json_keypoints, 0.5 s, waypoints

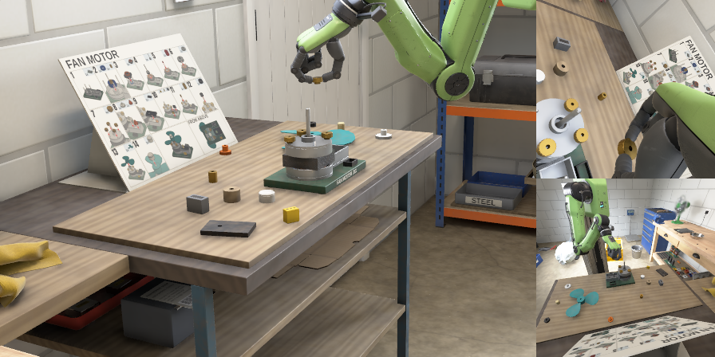R 414 -254 199, -3 -22 -98, 99 -13 0, 8, tips 17 30 107, 18 62 109, 7 44 63, -10 42 56. Base. Camera 894 1291 491, -22 -93 -29, -97 25 -4
{"arm": {"points": [417.2, -227.4, 315.8, 399.7, -251.9, 198.8, 427.4, -255.6, 198.7], "thumb": [17.5, 30.2, 106.6], "index": [17.7, 62.0, 108.7], "middle": [6.7, 44.3, 62.9], "ring": [-10.1, 42.4, 56.1]}, "base": [0.0, 0.0, 0.000]}

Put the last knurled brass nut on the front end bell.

{"arm": {"points": [416.9, -227.5, 315.3, 403.3, -252.5, 198.3, 423.2, -255.1, 198.3], "thumb": [17.4, 34.0, 104.5], "index": [19.0, 55.1, 105.6], "middle": [6.7, 44.4, 62.8], "ring": [-10.1, 42.5, 56.0]}, "base": [-5.1, -0.5, 0.197]}
